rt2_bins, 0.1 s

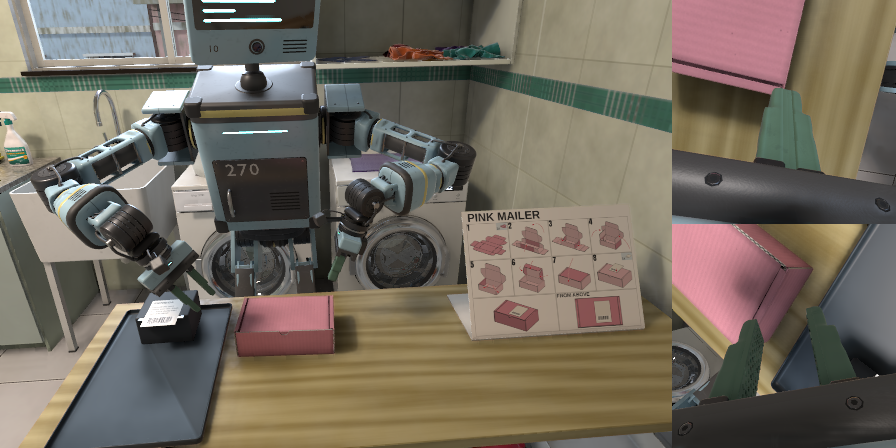R 515 -102 933, -5 55 -83, 63 -63 -45, 34. L 404 185 907, 4 -36 -93, -100 3 -5, 0. Base. Camera 1302 138 1440, -91 6 -40, 7 100 -2

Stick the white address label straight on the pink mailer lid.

0 126 107 128 142 139 115 176 135 134 130 130 133 126 162 128 128 128
